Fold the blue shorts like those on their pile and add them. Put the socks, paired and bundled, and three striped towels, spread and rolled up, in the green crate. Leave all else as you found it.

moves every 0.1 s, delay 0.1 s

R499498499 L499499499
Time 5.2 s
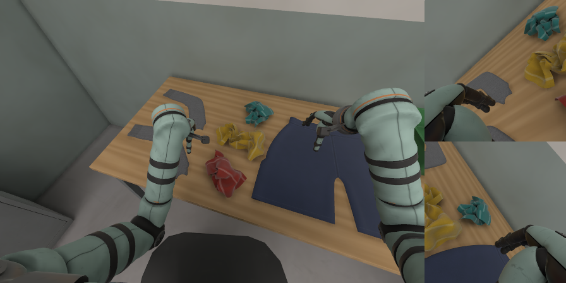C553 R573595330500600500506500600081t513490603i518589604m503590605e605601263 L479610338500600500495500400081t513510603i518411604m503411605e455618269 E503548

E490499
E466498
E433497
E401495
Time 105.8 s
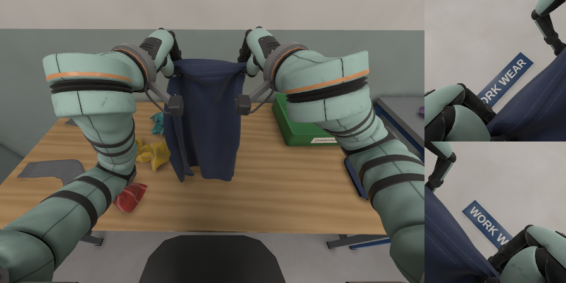C551 R515541338483571569483429569003t514523604i518539604m503538606e585570306 L480541338518571568483571431003t514478604i518462604m504463605e437592301 E500548

hold
hold
hold
hold
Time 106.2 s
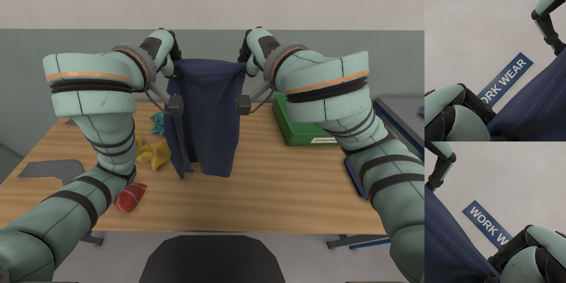C551 R515541338483571569483429569003t514523604i518539604m503538606e585570306 L480541338518571568483571431003t514478604i518462604m504463605e437592301 E500548

hold
hold
hold
hold
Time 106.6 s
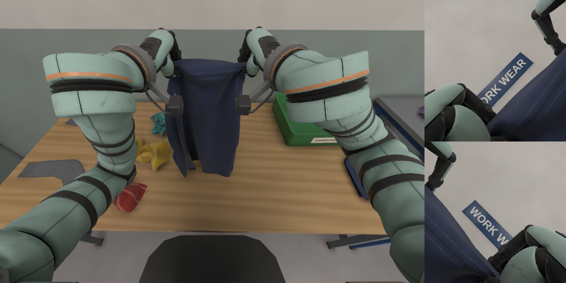C551 R515541338483571569483429569003t514523604i518539604m503538606e585570306 L480541338518571568483571431003t514478604i518462604m504463605e437592301 E500548

hold
hold
hold
hold
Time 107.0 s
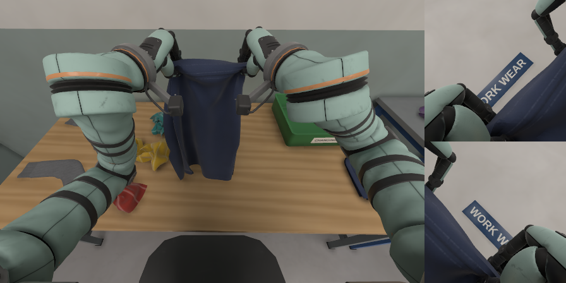C551 R515541338483571569483429569003t514523604i518539604m503538606e585570306 L480541338518571568483571431003t514478604i518462604m504463605e437592301 E500548

hold
hold
hold
hold
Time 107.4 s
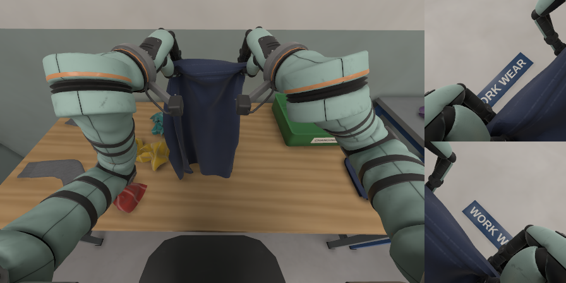C551 R515541338483571569483429569003t514523604i518539604m503538606e585570306 L480541338518571568483571431003t514478604i518462604m504463605e437592301 E500548

hold
hold
hold
Li496521487
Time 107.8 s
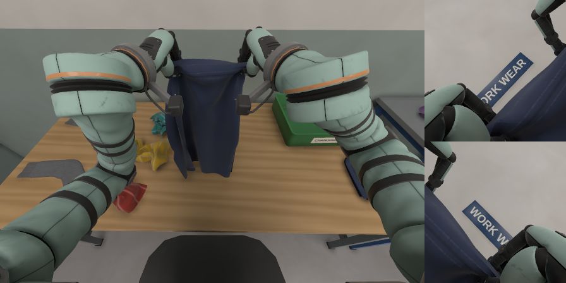C551 R515541338483571569483429569003t514523604i518539604m503538606e585570306 L480541338518571568483571431003t514478604i518462604m504463605e437592301 E500548

hold
hold
hold
hold
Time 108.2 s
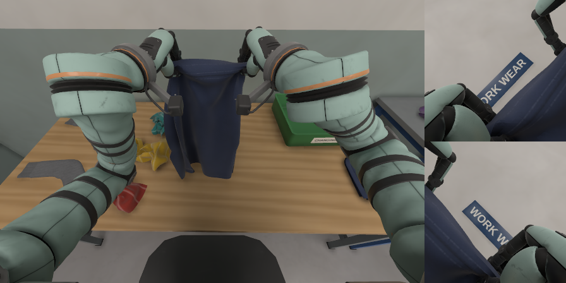C551 R515541338483571569483429569003t514523604i518539604m503538606e585570306 L480541338518571568483571431003t514478604i518462604m504463605e437592301 E500548

hold
hold
hold
hold
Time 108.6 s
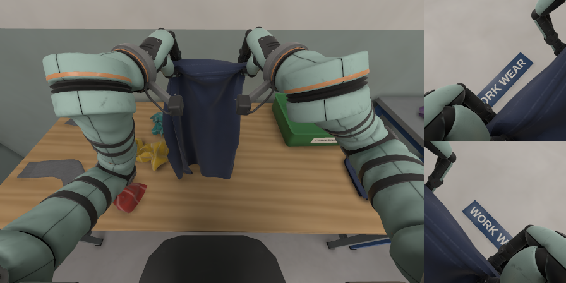C551 R515541338483571569483429569003t514523604i518539604m503538606e585570306 L480541338518571568483571431003t514478604i518462604m504463605e437592301 E500548

hold
hold
hold
hold
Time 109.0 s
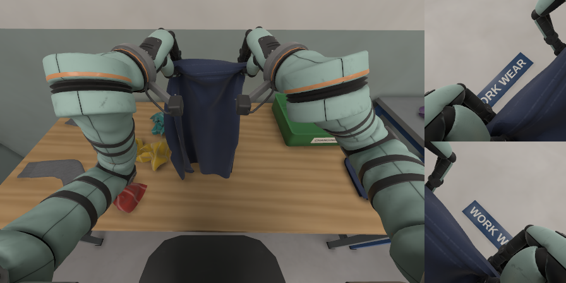C551 R515541338483571569483429569003t514523604i518539604m503538606e585570306 L480541338518571568483571431003t514478604i518462604m504463605e437592301 E500548

hold
hold
hold
hold
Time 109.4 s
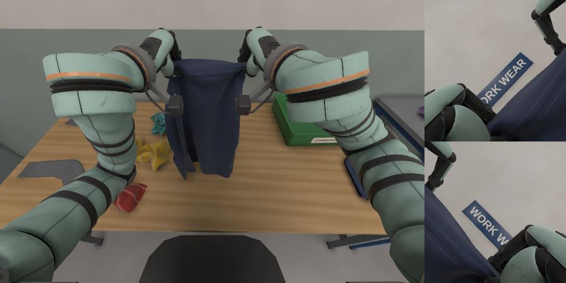C551 R515541338483571569483429569003t514523604i518539604m503538606e585570306 L480541338518571568483571431003t514478604i518462604m504463605e437592301 E500548

B500498500
B499493500
B497486500
L504497497501500500500 B495480501
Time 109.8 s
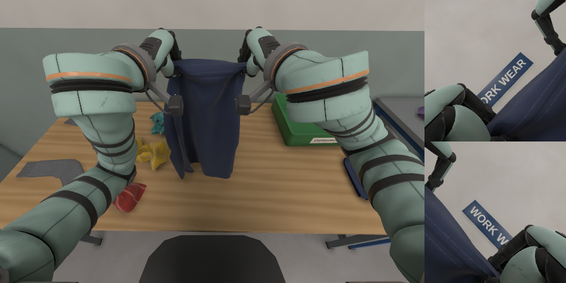C551 R515541338483571569483429569003t514523604i518539604m503538606e585570306 L481541338518571568483571431003t514478604i518462604m504463605e438592301 E500548

B495475501
L504497497 B494469500
B492464500
B491459501
